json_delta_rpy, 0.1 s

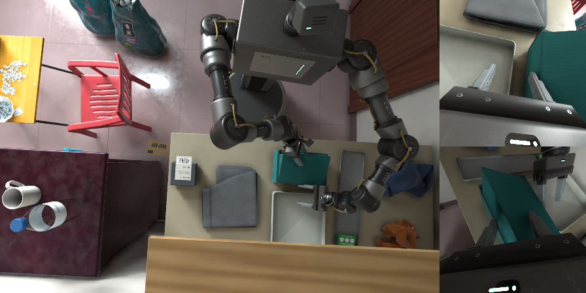R 440 207 132, 42 63 -65, 90 -21 39, 65. L 615 243 79, 6 -73 -68, -100 -8 0, 70. Base. Camera 536 -162 1235, -7 -1 -100, -17 99 0

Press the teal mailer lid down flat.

{"right": {"position": {"x": -3.2, "y": 0.4, "z": -3.3}, "grip": 0.64}}
